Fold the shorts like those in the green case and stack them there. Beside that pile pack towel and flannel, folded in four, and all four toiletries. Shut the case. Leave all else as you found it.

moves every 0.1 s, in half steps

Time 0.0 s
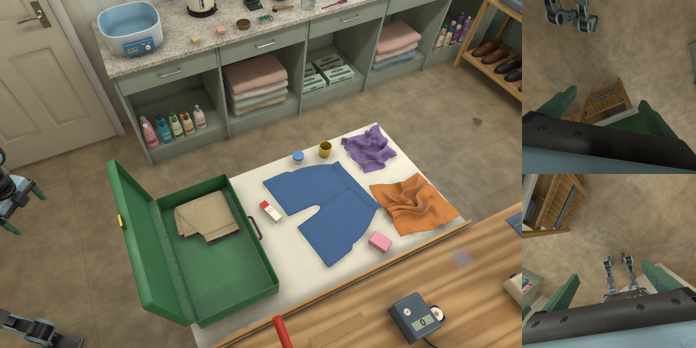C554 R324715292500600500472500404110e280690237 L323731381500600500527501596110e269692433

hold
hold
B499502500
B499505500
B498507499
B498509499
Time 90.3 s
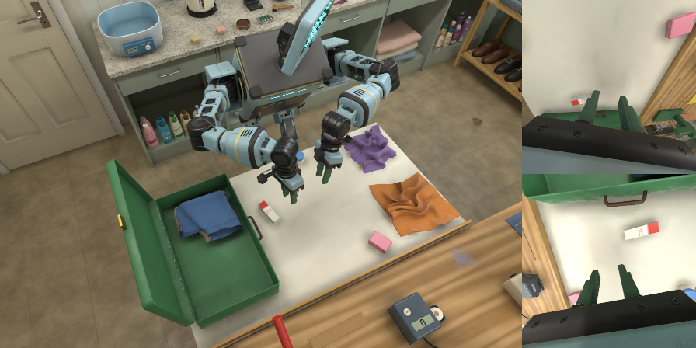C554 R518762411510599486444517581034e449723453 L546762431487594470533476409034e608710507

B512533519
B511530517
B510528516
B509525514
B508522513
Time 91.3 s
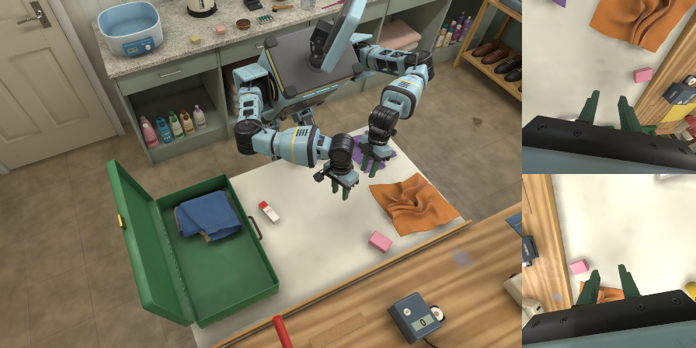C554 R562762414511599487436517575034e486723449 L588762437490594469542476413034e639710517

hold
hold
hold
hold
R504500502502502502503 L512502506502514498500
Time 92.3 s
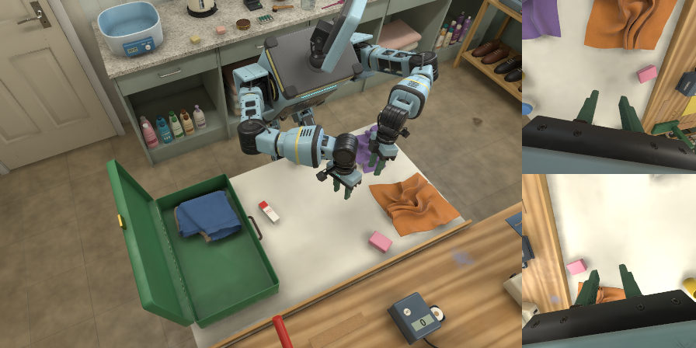C554 R563762416508599490437513577037e489723449 L594762441488596475515477404037e644713519

R506502508504502502500 L528502516504530494500
R506500508502502502500 L528502516504530494503
R506500506502502504500 L528502516504530494500
R506500506504504504503 L528504516504532494500
R506502506504504502500 L528504516504532492500
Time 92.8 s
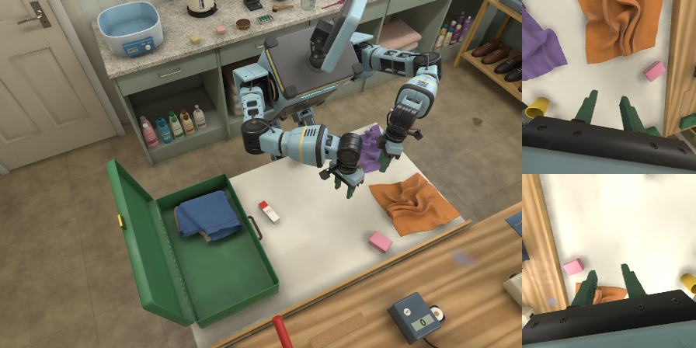C554 R565763417506600493439509578044e492723449 L601763445487597481488480403040e649715522

R506502506504502502500 L528502516502530492500
R506502506504502504500 L528500516502530494500
R508500508504502504503 L528502516504530494503
R506502508504502502500 L530502516504530494500
R506502506502502502500 L528502516504532492500
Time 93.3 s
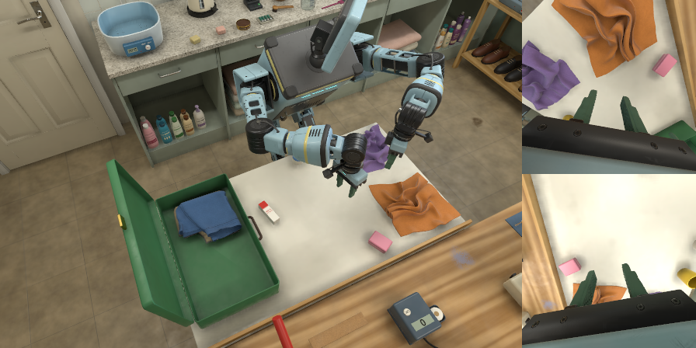C554 R567763419503600496440505580047e495723449 L609763449489599488459484410043e653717524

R506500506502502502500 L528502516504532492500
R506500506504502502503 L530504516504530494503
R506500506504502504500 L530504516504530494500
R508502508504502504500 L528502516504532492500
R512504512502502500500 L530500516502532492500
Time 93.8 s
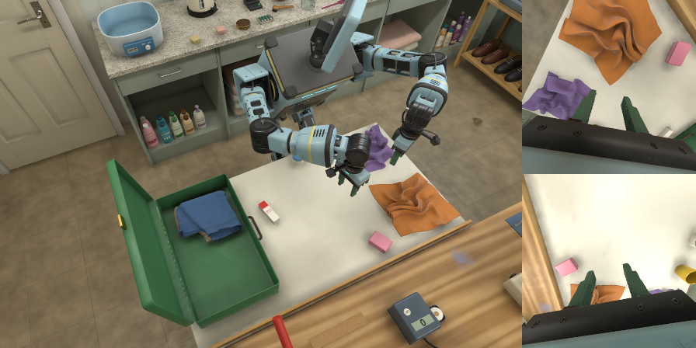C554 R569763421500600500442500582050e499723450 L618764454493600495431491428046e656718526

R518506518502502498500 L530502516502530494500
R522506520 L528502516504530494500
R522506520500502498500 L530502516504530494504e508496510
R522508520500502498500 L530502514504530494500
R522508520502502498500 L528502514502532494500
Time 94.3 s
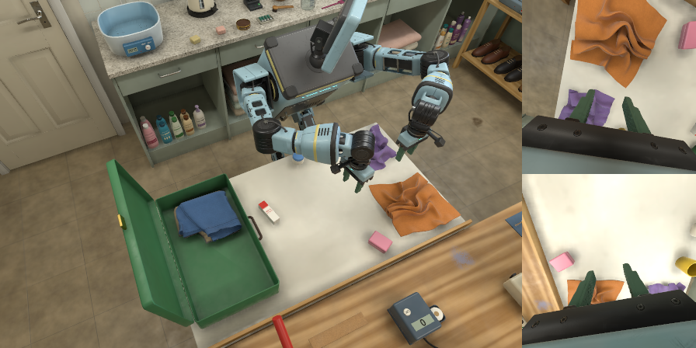C554 R574765426502600500444501583050e501724450 L626764458498600499413498450050e659718529

R522508520 L524504512500532496500
R520508518502502498500 L520506510498530498500
R522508520 L516508508498530500500
R522506520500500498500 L516508508498532500500
R522506520500500496500 L518508508496532500500
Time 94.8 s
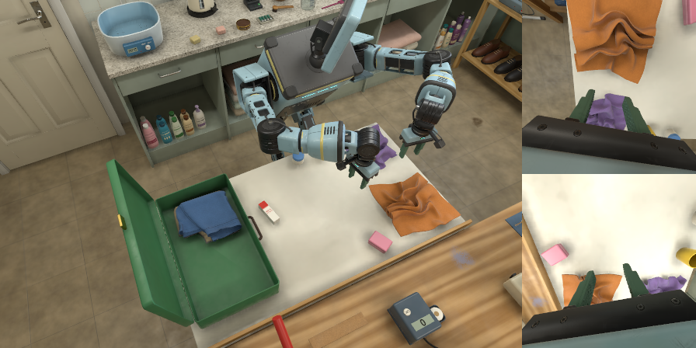C554 R580767432503600502445500583050e505725451 L632766460499600498402499479050e663721532

R520506518502502496500 L518508508496532502500
R520508520 L516508510498532502500
R522508520502502498500 L516510508498532500500
R522508520 L516508508496530500500
R522506518 L516508508496530502500
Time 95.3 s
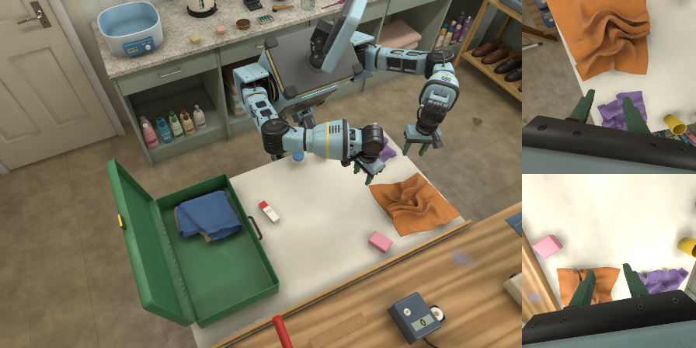C554 R585769436506600503446501584050e508726451 L636768462498600496400498506050e667724536

R522506520500502498500 L518508510498532502500
R522508520502502496500 L518508510498532500500
R520508520 L516508508496530500500e512502518
R520506520502502498500 L514508508496530502500
R522506520 L516508510498532502500
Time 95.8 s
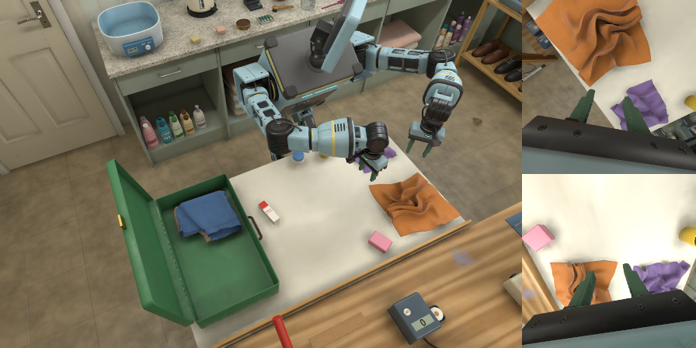C554 R592771442508600504447501585050e512727452 L641770465495600494407497538050e670726541

R522508518500502498500 L518508510498532502500
R522506518 L518508508496532500500
R522506520502500498500 L516508508496532500500
R522506520502502498500 L514508508498530502500
R520508520502502498500e512498506 L516508510498530502500
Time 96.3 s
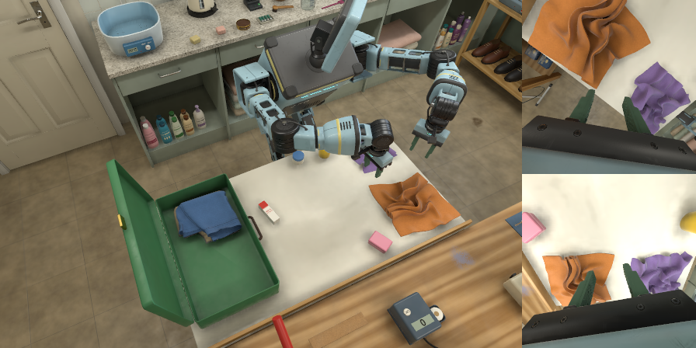C554 R597773447509599505448501586050e517728453 L645772467492599494421498562050e673729544

R522508520 L516508510496532500500
R522506520500502496500 L516508510496532500500
R522506518 L518508508498532502500
R520508518 L518508508498532502500
R522508520502500498500 L516508508496530500500
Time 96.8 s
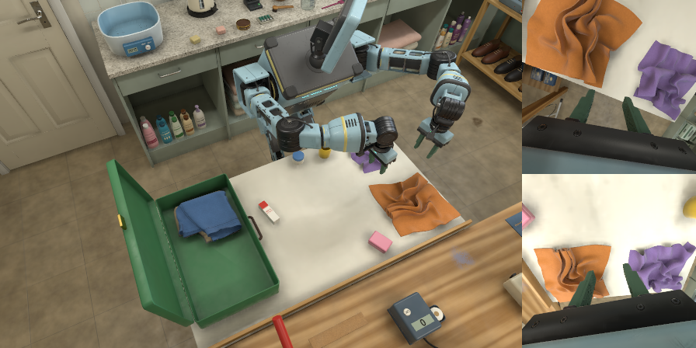C554 R604775453511599505450502586050e521728455 L650775470488599494446499584050e676732548

R520506518502502498500 L516508510496528500500
R512504512 L508506506498518500500
L502502502
hold
hold
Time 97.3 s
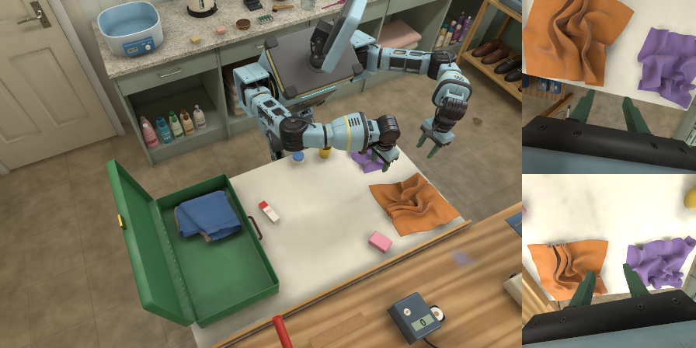C554 R606776455512599505450501587050e523728456 L652776471488599494458500591050e677734549

hold
hold
L502500500
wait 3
R504522496498512500497 L498522498500496498497e500500500
R508542494496526500500 L498542496498494496500
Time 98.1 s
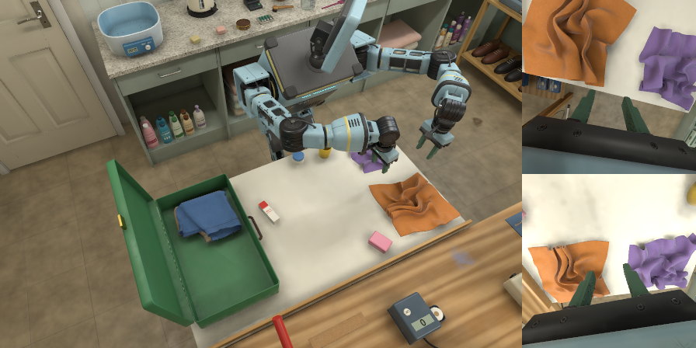C554 R607777455513599505453502588050e523729456 L652778471488599494456501590048e677734549

R510552494496530500500 L496552496496492496496
R510548494496530500494 L496550498496490496494
R508550494494530502500 L496550498496492496500
R508550494494530502497 L496550496496492496497
R508550492496530500500 L496552496496492496500
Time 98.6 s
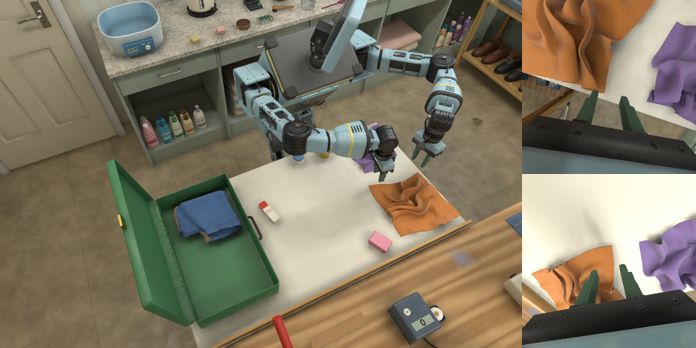C554 R609793453511599496483506598038e526734456 L651793470493599489449506586038e678739550

R508548492496528500500 L496550496498492496500
R506538496496518500500 L498546498498494496500
R502528500 L500542500
R500522500 L500542502500500500500
R500522500 L500538498e498510496
